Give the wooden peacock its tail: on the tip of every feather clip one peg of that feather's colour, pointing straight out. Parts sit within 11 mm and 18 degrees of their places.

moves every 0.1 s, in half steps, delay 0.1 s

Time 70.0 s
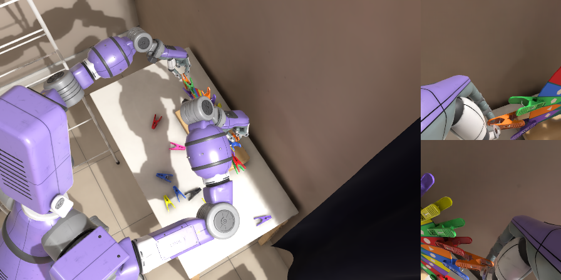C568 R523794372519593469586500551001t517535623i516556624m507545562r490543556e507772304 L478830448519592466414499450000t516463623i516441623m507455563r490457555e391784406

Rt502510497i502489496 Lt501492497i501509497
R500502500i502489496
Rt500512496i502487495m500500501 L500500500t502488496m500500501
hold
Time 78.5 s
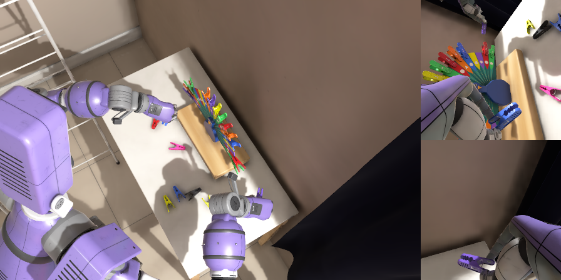C568 R543829332506594532598500481007t515530624i516560626m506545563r490542556e505786246 L469822410523581553409500540006t515468623i516438625m506456563r490458556e366801400

R484472546490454500500t502516495i502484494e513484518 L518466576514438498500t503472488i505527487
R480474551491452498500t501514496i501485495 L523468577516436500500t503474489
R480476553493452499500t501516495i502484494 L529472572516436503500t503474488i505526487
R478480557493454499500t501514496i502485495 L537478566515438504500
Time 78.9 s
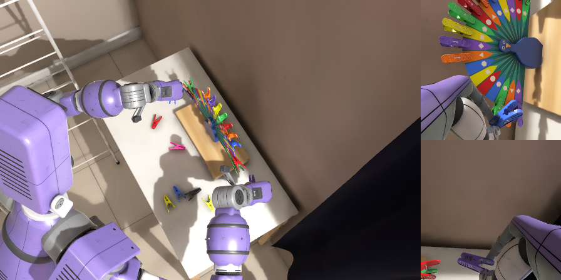C568 R539823341496597526599499516007t516530624i516560625m506545563r490543555e507783249 L472814427497575566400501495000t515463622i516442624m506455562r489456555e380802398

R476482558494456498500 L543482558513440506500
R480490551494464498500 L541492538511454506500
R486498537496476499500 L537500517507472503500
R490500522498488499500 L525502507503486503500
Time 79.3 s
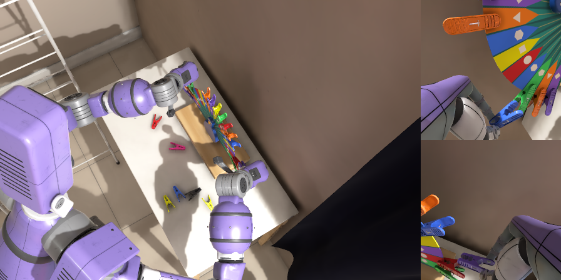C568 R534819353490598518589500546007t516530624i516560626m506545563r490543555e509784257 L479810440467569565411500454000t515463622i517442624m506455562r489456555e402796394

R497500507501496498500 Lt503476489i504525488
Lt502483494i502518493
L501502498t502492498i501510497
hold
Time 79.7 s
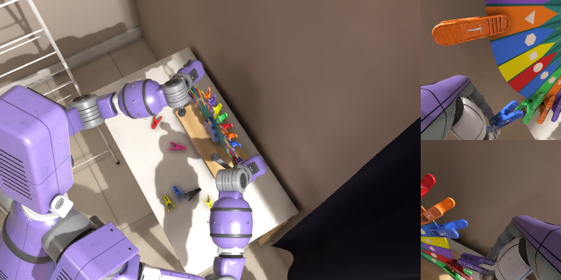C568 R532819356490598517586500551007t516530624i516560626m506545563r490543555e509784260 L482810441462568563414500449000t515463622i516441624m506455562r489456555e407794392

Lt501489497
hold
Lt501484495
hold
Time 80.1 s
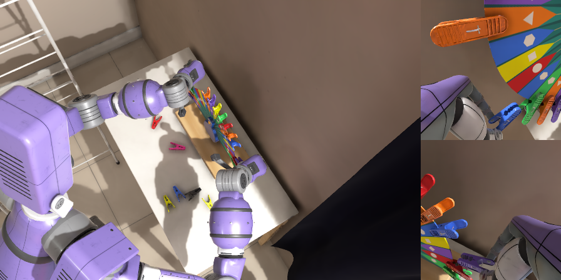C568 R532819356490598518586500551007t516530624i516560626m506545563r490543555e509784260 L482810441462568563414500449008t516469625i516438625m506455562r489456555e408794392

hold
hold
R497502507502500501500 L504502495491500495500
R494506513 L509504489482500488500
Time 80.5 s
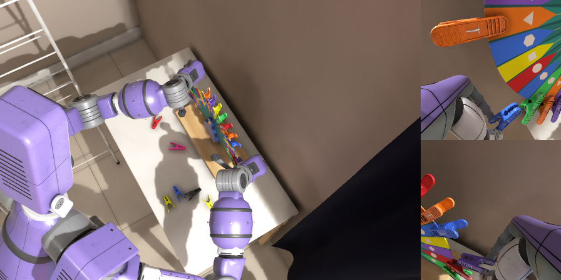C568 R532819356490598518586500551007t516530624i516560626m506545563r490543555e509784260 L482810441462568563414500449008t516469624i516438625m506455562r489456555e408794392

R496506512502500501500 L509504489483500489500
R497502507502500501500 L505504494489500494500
L503502497494500498500
hold
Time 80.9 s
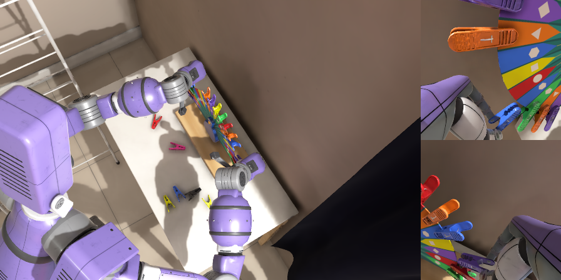C568 R531820358489598519586500551007t516530624i516560626m506545563r490543555e509786261 L484811439467576556414500449008t516469624i516438625m506455562r489456555e408794392

hold
hold
R495506509502502501500 L503504493
R489510517503502503500 L508508483
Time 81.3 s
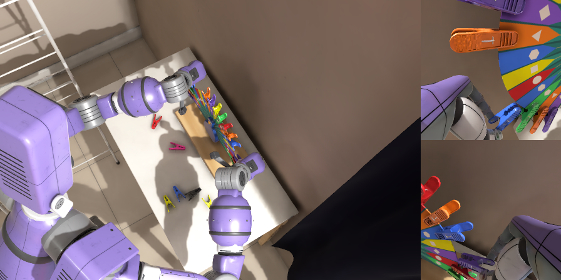C568 R531820358489598519586500551007t516530624i516560626m506545563r490543555e509786261 L484811438467577555414500449008t516469624i516438625m506455562r489456555e408794391

R485510522 L511512480
R488506521 L509512482
R494504513 L506510489
R496502505
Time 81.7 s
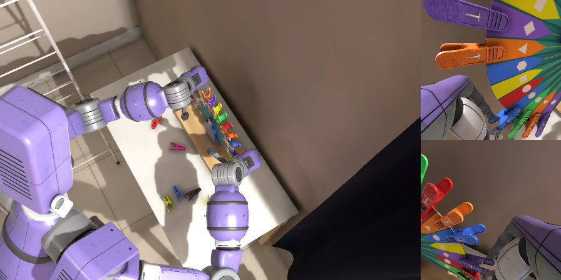C568 R529822363488597520586500550007t516530624i516560626m506545563r490543555e508788265 L486814434467577555414500449008t516469624i516438625m506455562r489456555e409795390

hold
hold
R501500498t501511497i502489496 Lt500488497i501511497
Rt500504499i500496499 L499498502t500496499i500504499
